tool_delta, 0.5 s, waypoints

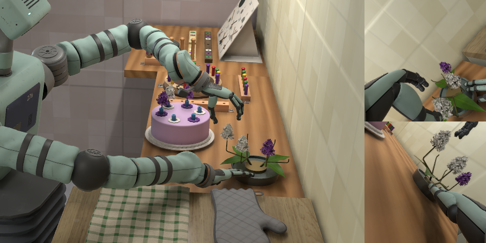R 160 876 1460, 30 94 19, 79 -35 50, 25, tips 47 87 62, 22 120 81, 3 130 84. L 156 693 1575, 27 96 -1, -96 27 6, 54, tips 12 -6 104, 20 -72 105, 5 -72 105. Base. Camera 857, 2 41 91, 100 -4 0

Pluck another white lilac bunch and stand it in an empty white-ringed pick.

R500499502501500500498t500500500i501499501m500496505 L500506543500500500502t500501499i500498500m500499500 B500500500
